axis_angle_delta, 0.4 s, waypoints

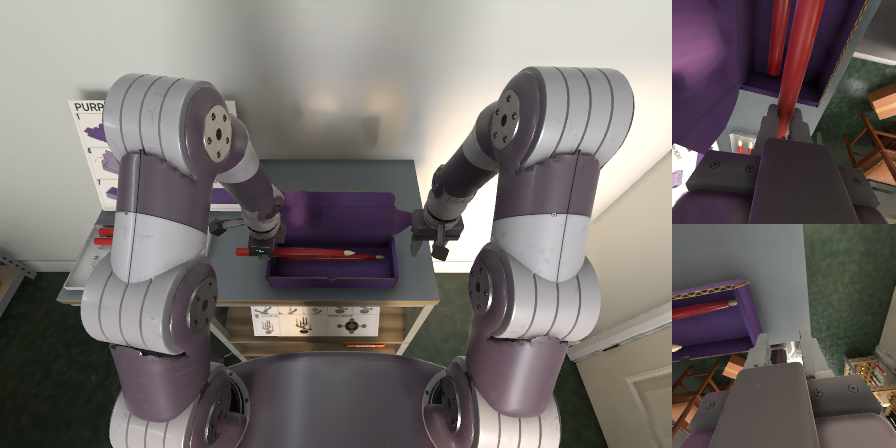R 402 -204 117, 0 1 -100, 0 -100 -1, 40. L 406 166 101, 10 15 -98, -99 1 -10, 18. Base. Head 0 55. Camera 16 0 771, 57 0 -82, 0 -100 0

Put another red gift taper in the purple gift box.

right position: 0.0 0.0 0.0; rotation: -0.28 -0.96 0.04 0.6; gripper: 4.1
left position: -1.3 -6.6 0.0; rotation: -0.17 -0.98 -0.05 5.1; gripper: 1.1
base: 0.0 0.0 0.0
head: 0.0 0.1
